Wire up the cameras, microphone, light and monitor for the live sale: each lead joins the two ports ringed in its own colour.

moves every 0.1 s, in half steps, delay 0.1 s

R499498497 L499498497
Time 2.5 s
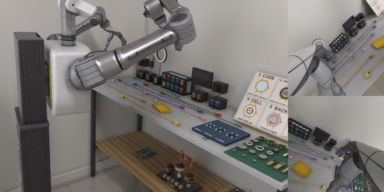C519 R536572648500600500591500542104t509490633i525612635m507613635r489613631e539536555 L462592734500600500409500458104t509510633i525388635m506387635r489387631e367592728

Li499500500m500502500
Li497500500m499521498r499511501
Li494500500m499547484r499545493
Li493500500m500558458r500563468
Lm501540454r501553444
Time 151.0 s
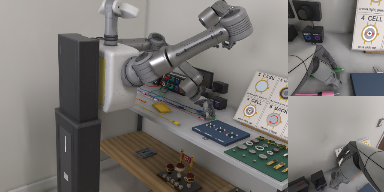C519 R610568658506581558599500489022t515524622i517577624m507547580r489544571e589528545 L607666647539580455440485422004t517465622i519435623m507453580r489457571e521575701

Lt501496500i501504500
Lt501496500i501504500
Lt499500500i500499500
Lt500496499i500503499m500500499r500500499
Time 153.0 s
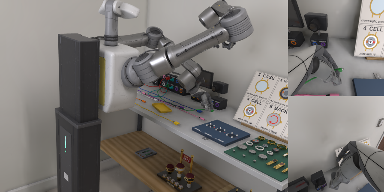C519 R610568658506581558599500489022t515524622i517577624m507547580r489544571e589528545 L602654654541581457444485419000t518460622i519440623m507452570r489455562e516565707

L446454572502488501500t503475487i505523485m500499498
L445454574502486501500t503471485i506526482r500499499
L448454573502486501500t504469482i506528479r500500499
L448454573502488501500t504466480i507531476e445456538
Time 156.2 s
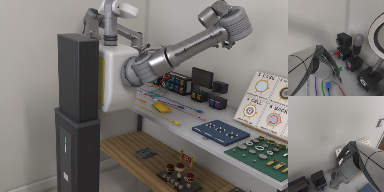C519 R610568658507581558599500489022t515524622i517577624m507547580r489544571e589528545 L505636800542588521549497413000t518459622i519439623m507451568r489454560e424549743

L457540559503484503500t504467479e522518510
L461546552501486503500t504467479e524522510
L465550547501488503500t504467479
L467550548502488501500t504467479
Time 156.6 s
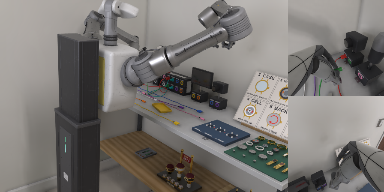C519 R610568658507581558599500489022t515524622i517577624m507547580r489544571e589528545 L496646812538589526558499418000t518459622i519439623m507451568r489454560e427554745

L473548548502490501500t504467479
L482546547501490503500t504467479
L503538541t504467479
L522530535t504467479
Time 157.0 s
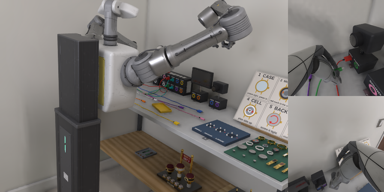C519 R610568658507581558599500489022t515524622i517577624m507547580r489544571e589528545 L493656823535589528563500422000t518459622i519439623m507451568r489454560e434561747

L532522530t504467479
L532514524t504467479
L520506511t504467479
L506500502t504468481i507530478m500500499
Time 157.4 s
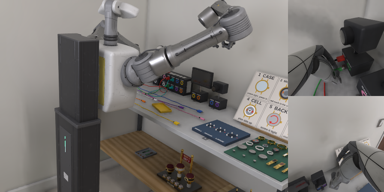C519 R610568658507581558599500489022t515524622i517577624m507547580r489544571e589528545 L499661828535589528563500422000t518459622i519439623m507451568r489454560e442567748

Lt503473485i505526483m500500498r500499499
Lt502478488i504522487m500499497r500499498
Lt501483492i503517491
Lt501484492i502515491m500500501
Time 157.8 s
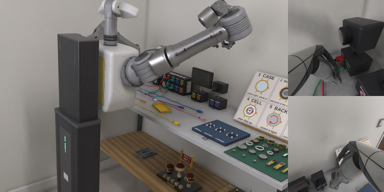C519 R610568658507581558599500489022t515524622i517577624m507547580r489544571e589528545 L499661828535589529563500422000t518459622i520439623m507450565r489453559e442567748

L501496496t501484492r500500501
Lt501484492
Lt502484492i492513492
L499496496
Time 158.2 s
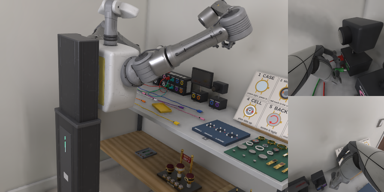C519 R610568658507581558599500489022t515524622i517577624m507547580r489544571e589528545 L499660828535589529563500422000t518459622i530442623m507451567r489453560e442567748

hold
hold
Lt504483491i492514491
L492496487503498499500t505483492i493515491
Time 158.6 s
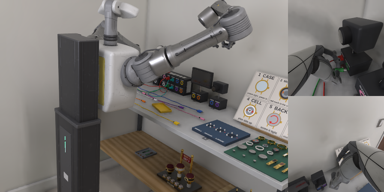C519 R610568658507581558599500489022t515524622i517577624m507547580r489544571e589528545 L499660828535589529563500422000t518459622i529441623m507451567r489453560e442567748

L477496467504498495500t505483492
L466496450504500493500t506484492i499515491
L460494442507502492500t506483492i503514493
L459494440507500492500t506480489i504517490e456478493
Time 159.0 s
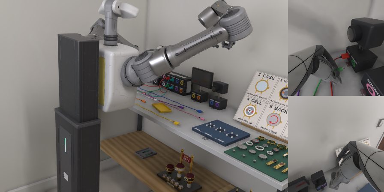C519 R610568658507581558599500489022t515524622i517577624m507547580r489544571e589528545 L493660820539586532563500423000t518459622i519439623m507451567r489453560e433562748

L459496440507500492500t506476487i504521487e456480492
L462502443507500492500t507473484i505524484
L463510447504500493500t507470482i506526482
L473518461504500495500t508467479i507529478
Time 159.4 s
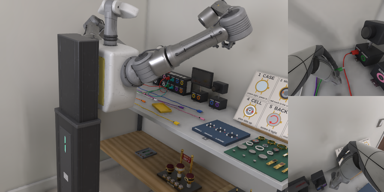C519 R610568658506581558599500489022t515524622i517577624m507547580r489544571e589528545 L485660808544582536563500423000t518459622i519439623m507451567r489453560e423560746

L486528478t507471483i506525483
L496528492t506476487i504521487m500500499r500500499
L501514498t506481490i503515492m500500498
Lt506483492i503513493m500500499
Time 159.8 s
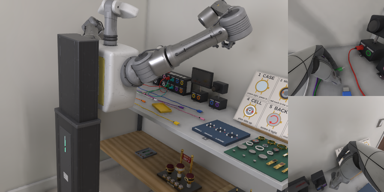C519 R610568659506581558599500489022t515524622i517577624m507547580r489544571e589528545 L483666806545581537563500423000t518459622i520439623m507451566r489453559e423562746

Lt506482491i503516492m500500501
Lt506482491i502516491r500500501
Lt506483492i502514493
L501498498t504490496i502509496
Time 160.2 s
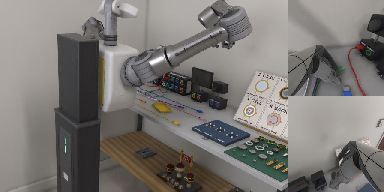C519 R610568658507581558599500489022t515524622i517577624m507547580r489544571e589528545 L483666806545581537563500423000t518459622i519439624m507451567r489453560e423562746

Lt500498499i500502499m500500499r500500499
L501500498t500501500i500499500
hold
Lt500501500i500499500
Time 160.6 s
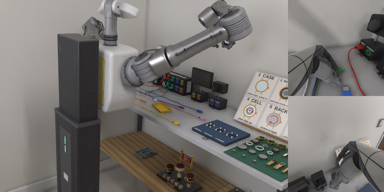C519 R610568658507581558599500489022t515524622i517577624m507547580r489544571e589528545 L483666806545581537563500423000t518461622i519438624m507451566r489453559e423562746

Lt500502500i500499500
L499492497t499505500i499496500m500500501r500500501
L499478497t499509500i499492500m500501506r500502505
L494466494t499510500i499490500m500502509r500503507
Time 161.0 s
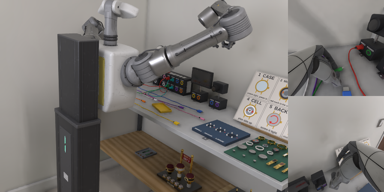C519 R610568658507581558599500489022t515524622i517577624m507547580r489544571e589528545 L483663806545581537563500423009t517467622i518431624m507452570r489454562e422561746

L481464481t499509500i499491500m500500507r500501506
L467466472t499505500m500500506r500501506
L462472468m500501505r500501505
L469482473m500501505r500501504
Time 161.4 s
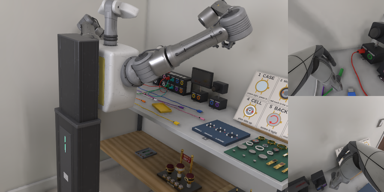C519 R610568658507581558599500489022t515524622i517577624m507547580r489544571e589528545 L478658802545581537563500423019t516474622i517424624m507453577r489456569e413558743

L484490484e491492495
Lr500500501
hold
hold
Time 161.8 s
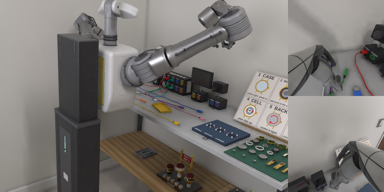C519 R610568658507581558599500489022t515524622i517577624m507547580r489544571e589528545 L476657800545581537563500423019t516474622i517424624m507453580r489456571e411557742

L502484494500492500500t500497500i500503500
L504468493500482500500t500499500i500501500
L510458491500474500500t501490498i502510497m500500499r500500499
L512460489500470500500t500499500i500502500m499500500r500500501
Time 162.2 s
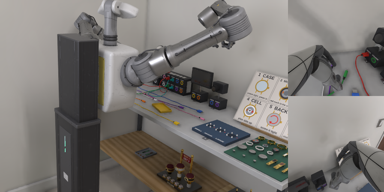C519 R610568658507581558599500489022t515524622i517577624m507547580r489544571e589528545 L476652799541581542572500430014t516471622i518428623m507453580r489456571e413555742

L514476490500468500500t500498500i500502500
L514494490499466502500t501486496i502513495m500500498r500500499
L512504489499464502500t500499500i500501500m500500501r500501500
L512508489500466500500i499497501m500500501
